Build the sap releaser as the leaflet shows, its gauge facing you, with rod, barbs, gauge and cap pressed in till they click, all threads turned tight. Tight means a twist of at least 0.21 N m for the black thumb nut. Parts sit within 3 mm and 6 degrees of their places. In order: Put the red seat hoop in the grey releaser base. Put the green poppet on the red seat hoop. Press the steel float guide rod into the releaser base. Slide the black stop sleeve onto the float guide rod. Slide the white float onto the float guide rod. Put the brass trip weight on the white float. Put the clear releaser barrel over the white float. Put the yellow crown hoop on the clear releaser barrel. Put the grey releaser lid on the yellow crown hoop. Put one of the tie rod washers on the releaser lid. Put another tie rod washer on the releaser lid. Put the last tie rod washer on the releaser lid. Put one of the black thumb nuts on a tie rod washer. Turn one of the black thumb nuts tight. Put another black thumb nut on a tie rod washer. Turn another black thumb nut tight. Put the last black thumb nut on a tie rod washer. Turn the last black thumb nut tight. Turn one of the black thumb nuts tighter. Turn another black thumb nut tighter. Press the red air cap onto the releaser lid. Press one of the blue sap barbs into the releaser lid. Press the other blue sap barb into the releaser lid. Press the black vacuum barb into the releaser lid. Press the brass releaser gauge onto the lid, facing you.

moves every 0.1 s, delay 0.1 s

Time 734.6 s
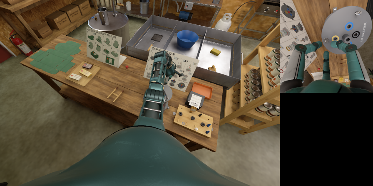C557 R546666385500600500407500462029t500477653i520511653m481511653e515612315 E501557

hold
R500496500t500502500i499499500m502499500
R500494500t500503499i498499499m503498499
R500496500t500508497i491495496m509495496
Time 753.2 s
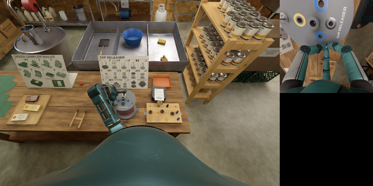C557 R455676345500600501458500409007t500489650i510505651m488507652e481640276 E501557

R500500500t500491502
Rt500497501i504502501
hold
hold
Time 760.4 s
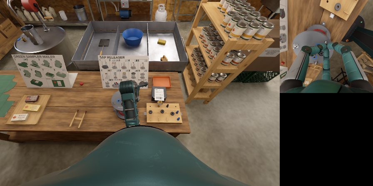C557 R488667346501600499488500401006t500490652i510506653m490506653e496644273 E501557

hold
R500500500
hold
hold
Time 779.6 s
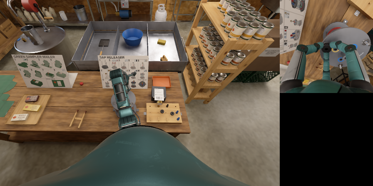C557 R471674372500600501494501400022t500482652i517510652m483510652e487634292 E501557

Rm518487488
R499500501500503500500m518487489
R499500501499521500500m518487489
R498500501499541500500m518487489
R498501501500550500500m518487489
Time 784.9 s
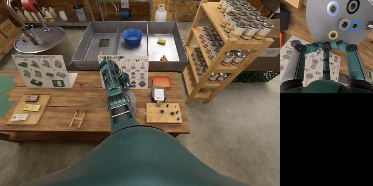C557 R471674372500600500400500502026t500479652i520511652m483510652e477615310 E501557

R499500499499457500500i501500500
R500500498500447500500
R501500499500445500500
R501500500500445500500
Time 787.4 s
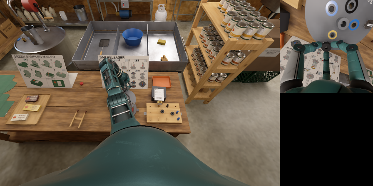C557 R471674372500600500400500503028t500477651i520512651m482511651e476615310 E501557

R499501499500457500500
R500501499500447500500
R501500499500445500500
R501500499500445500500
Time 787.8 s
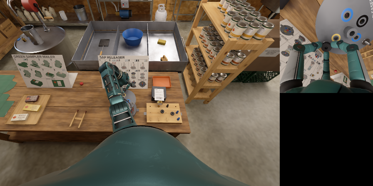C557 R471675372500600500412499452028t500477651i520512651m482511651e479624302 E501557

R501500500500445500500t500496502i500500501m500500501
R501501500500445500500i498499501m502499501
R501500500500450500500
R501500500501468500500t500503499i497498498m503498498
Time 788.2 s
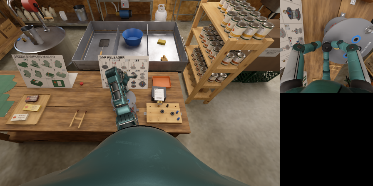C557 R471675372500600499476499403031t500474652i521512652m482511652e486632294 E501557

R501500500500492501500t500510496i490494494m510494494
R500500500500521501500t500515493i483490490m517490489
R500500501500543500500t500512495i483490491m517490490
R500499500500553500500m517490490
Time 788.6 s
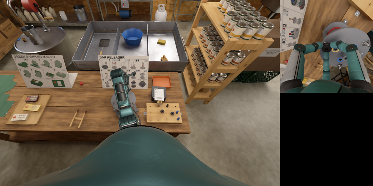C557 R471675372499600500490500401023t500480650i518510650m484509651e487633293 E501557

R500499500500555499500
R499499500500555499500
R499499500500555499500t500507497i487493494m513493493
R499499500500555500500t500502499i495497498m504498498
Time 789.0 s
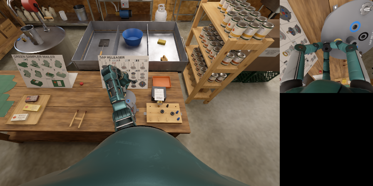C557 R471675372499600500422499438022t500480650i518510651m485509651e481627300 E501557

R499498500500551500500t500499500i501500500m499500500
R499498500500533499500t500499500m499501500
R499499500499509500500
R499500500499479501500
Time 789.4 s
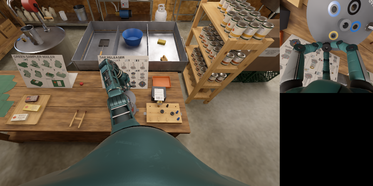C557 R471675372500600500400500501026t500478650i520511651m483510651e476615310 E501557

R499500499499456501500
R500500498500447500500
R501500499500446500500
R501500500500445500500t500502499
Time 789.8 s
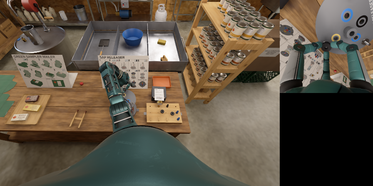C557 R471674372499600499412499452026t500478651i520511651m483510651e479624302 E501557

R500501500501445500500t500496502i503502502m499500502
R500501500501445500500t500499501i498499500m501499500
R501500500500450500500t500506499i490494496m509495496
R501500500500468500500t500514494i481489490m517490490
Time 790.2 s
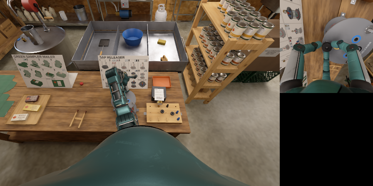C557 R471675372500600500475500403029t500476652i521512652m482510652e486633294 E501557

R501500501500492501500t500513494i481489490m517490490
R501500501500521501500
R500500501500543500500
R500499501500553500500m517490490
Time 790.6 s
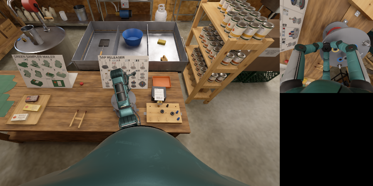C557 R471675372499600500490500400023t500480650i518511651m485509651e487633293 E501557

R500499501500555500500
R500499501500556499500
R500499500500556499500t500508496i486492493m512493493
R500499500500555499500t500503499i495497498m504498498
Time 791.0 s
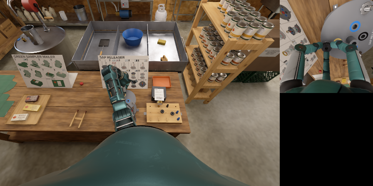C557 R471675372499600500422499438022t500480650i518511651m485509651e481627300 E501557

R500499500500552499500t500499500i501500500m499500500
R500499500499533499500i501501500m499501500
R500499499499509500500t500499500m499501500
R500500499499480500500
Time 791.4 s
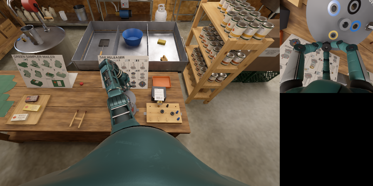C557 R471675372500600500400500501026t500478651i520512652m484509651e476615310 E501557

R500500499499457500500
R500500499500447500500t500501499
R501500499500445500500
R501500499500445500500
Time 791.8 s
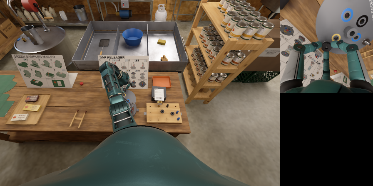C557 R471674372499600499412499452027t500477651i520512652m483510651e479624303 E501557

R501500500500445500500t500499502i499500501m500500502
R501501500500445500500t500496502i500500501m498501501
R501501500500449500500t500503499i492495497m507496497
R501500500501468501500t500511495i485491492m515492492
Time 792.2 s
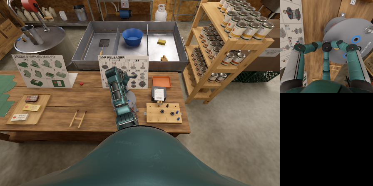C557 R471674372500600499476499403029t500476652i520512652m482510652e486632294 E501557

R501500500501492501500t500515494i481489489m519489489
R501499501500521500500t500510496
R500499501499544500500
R500499501500554500500
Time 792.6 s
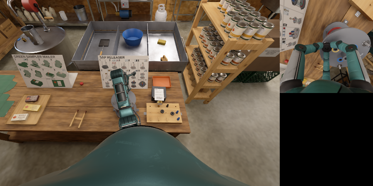C557 R471675372500600500491500400022t500481650i518510651m484509651e487633293 E501557

R500499500500555500500
R500499500500555499500
R500499500500555499500t500507497i487492493m513493493
R500499500500555499500t500502499i495497498m505497498
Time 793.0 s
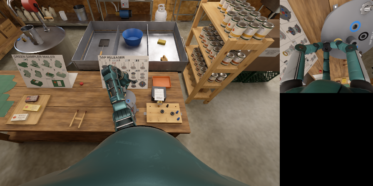C557 R471675372499600500422499438022t500481650i518510651m484509651e481627300 E501557

R500499500499551499500t500499500i501500500m499500500
R500499500499533500500t500499500m499501500
R500499499499509500500t500499500i501501500m499501500
R499500499500479500500
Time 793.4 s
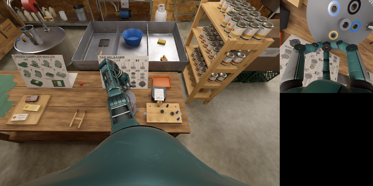C557 R471675372500600500400500501026t500479651i520511652m483510651e477615310 E501557

R499501499500456500500
R500500498500447500500
R500500499500446500500t500501499
R500501500500445500500
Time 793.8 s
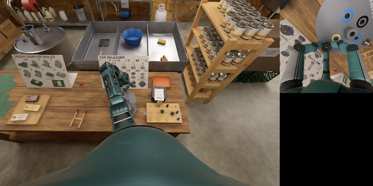C557 R471675372500600500412499452028t500477651i520512652m482510652e479624302 E501557

R501501500500445500500t500496502i499500501m501500501
R501500500500446500500i497499501
R501500500500450500500t500500501i496498499m503498499
R501500500501468500500t500510497i488493494m512493494
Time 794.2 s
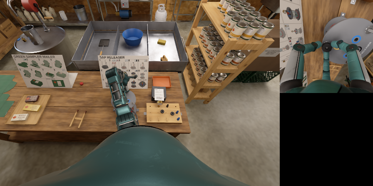C557 R471675372500600499475499403029t500475652i520512653m483510652e486632294 E501557

R501500500500488500500t500516493i481489489m519489489
R501500501500498500500t500513494i481489489m519489489
hold
Rt500509496
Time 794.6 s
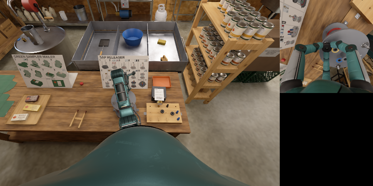C557 R471675372500600500504500400022t500481650i518511651m485509651e488634292 E501557

hold
R501499501500504500500
R501499501500523500500
R501499501500543500500
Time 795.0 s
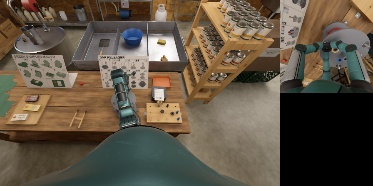C557 R471675372500600500498500400022t500481650i518510651m485509651e488634292 E501557

R501499500500553500500
R500499500500555500500
R500499500500555499500
R500499500500555499500t500507497i486492493m514493493
